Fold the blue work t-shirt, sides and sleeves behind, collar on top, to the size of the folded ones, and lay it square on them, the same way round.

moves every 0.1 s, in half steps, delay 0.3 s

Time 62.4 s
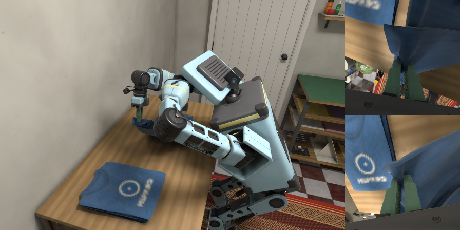C531 R459657496494597475522526594008e521629554 L507658486495597474522526594008e499612424

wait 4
B500497500
B500492500
B500487500
B500483500
B500479500
R500500500 B500475500
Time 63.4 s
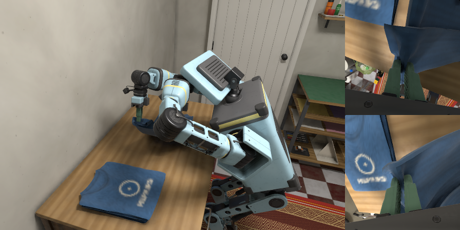C531 R459657497495597475522526594008e521629555 L507658487495597475522526594008e499612426

B500471500
B500468500
B500466500
B500465500
B500464500
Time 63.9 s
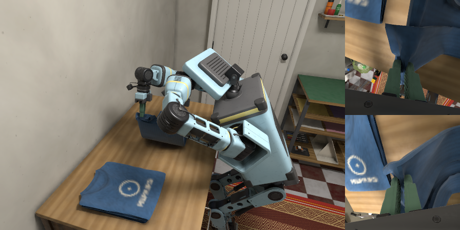C531 R462657510494597475522526594008e524629567 L510658499495597474522526594008e502612438

B500464500
B500464500
B500465500
B500467500
B500469500
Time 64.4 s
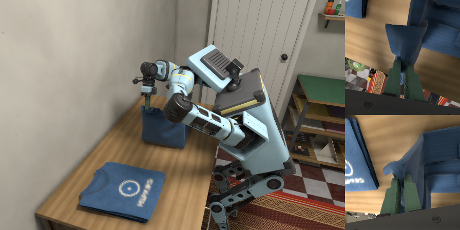C531 R467657527494597475522526594008e529629586 L514658516495597474522526594008e506612457

B500472500
B500475500
B500479500
B500483500
B500488500
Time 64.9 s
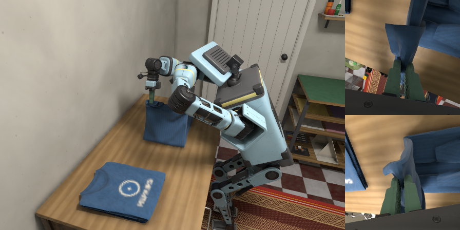C531 R471657546494597475522526594008e533629604 L519658536495596474522526594008e511612474

B500493500
hold
hold
hold
hold
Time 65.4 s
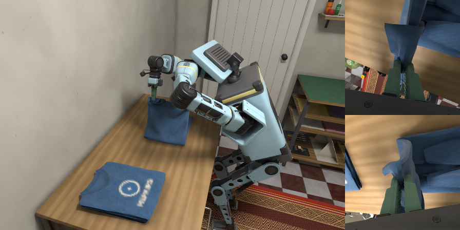C531 R473657555494597475522526594008e535629612 L521658544495596474522526594008e513612482

hold
hold
hold
hold
hold
